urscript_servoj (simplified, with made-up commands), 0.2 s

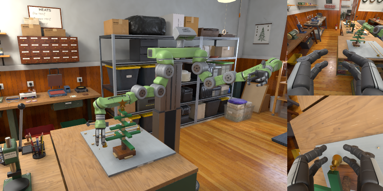R joints 86 26 56 7 46 -93 134, 205 -792 133, 32 -18 -93, -91 21 -36, 42, tips 18 -29 147, 18 29 146, -18 29 146, -18 -29 146. L joints 14 45 56 19 133 -145 83, 632 98 516, 2 -92 -39, -100 -3 0, 38, tips 18 27 147, 18 -27 147, -18 -27 147, -18 27 147. Torso joints 819. Base. Camera 1329 -1142 749, -83 50 -25, 52 86 0
right: servoj([1.4959, 0.4575, 0.9766, 0.1239, 0.8079, -1.6171, 2.3363])
right: rq_move(171)
right: set_thumb([0.018, -0.029, 0.147])
right: set_index([0.018, 0.029, 0.146])
right: set_middle([-0.018, 0.029, 0.146])
right: set_ring([-0.018, -0.029, 0.146])
left: servoj([0.2393, 0.7867, 0.9766, 0.3354, 2.3167, -2.5324, 1.4437])
left: rq_move(179)
left: set_thumb([0.018, 0.027, 0.147])
left: set_index([0.018, -0.027, 0.147])
left: set_middle([-0.018, -0.027, 0.147])
left: set_ring([-0.018, 0.027, 0.147])
set_torso([0.819])
set_base([0.000, 0.000, 0.0000])

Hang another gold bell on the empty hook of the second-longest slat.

right: servoj([1.5002, 0.6205, 0.8216, 0.0958, 0.7988, -1.5914, 2.3147])
right: rq_move(177)
right: set_thumb([0.018, -0.026, 0.147])
right: set_index([0.018, 0.027, 0.146])
right: set_middle([-0.018, 0.027, 0.146])
right: set_ring([-0.018, -0.027, 0.146])
left: set_thumb([0.018, 0.026, 0.147])
left: set_ring([-0.018, 0.026, 0.147])
set_base([0.000, 0.000, 0.0001])
